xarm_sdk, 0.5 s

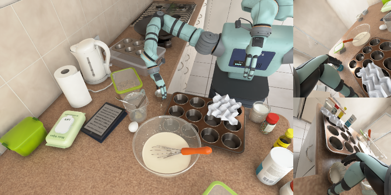R 389 -412 934, 0 0 -100, 75 67 0, 73, tips 13 -3 104, 18 82 105, 3 82 105. L 401 -59 1162, 0 0 -100, -100 0 0, 81, tips 13 11 103, 17 -89 104, 3 -90 105. Camera 1049 -188 1589, -65 -30 -70, -35 93 -9
right.set_servo_cartesian([388.9, -412.3, 934.0, -180.0, 0.0, 131.7])
right.set_gripper_position(767)
right.move_thumb(12.7, -3.4, 104.4)
right.move_index(17.7, 81.6, 105.2)
right.move_middle(3.5, 82.3, 105.2)
left.set_servo_cartesian([401.4, -59.1, 1161.6, -180.0, 0.0, -90.0])
left.set_gripper_position(850)
left.move_thumb(12.7, 10.5, 103.2)
left.move_index(17.4, -89.1, 104.2)
left.move_middle(3.4, -89.5, 105.3)

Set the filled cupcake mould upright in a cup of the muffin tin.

right.set_servo_cartesian([389.2, -411.9, 933.7, -180.0, 0.0, 131.7])
right.set_gripper_position(681)
right.move_thumb(12.7, 1.6, 104.6)
right.move_index(17.7, 76.6, 105.2)
right.move_middle(3.5, 77.3, 105.3)
left.set_servo_cartesian([401.4, -59.0, 1161.6, -180.0, 0.0, -90.0])
left.move_thumb(12.7, 10.3, 103.3)
left.move_index(17.8, -89.0, 104.3)
